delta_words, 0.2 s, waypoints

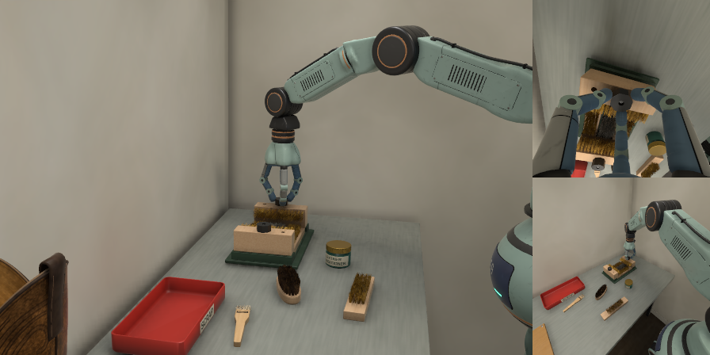R 46 428 1530, -1 100 0, 90 0 -44, 32, tips 0 -23 147, 21 12 147, -21 13 147. Base. Camera 529, 0 24 97, 100 -1 0

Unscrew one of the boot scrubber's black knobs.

R right 1 ccw 13 close 17t500502500i496497500m501499500 B500500500
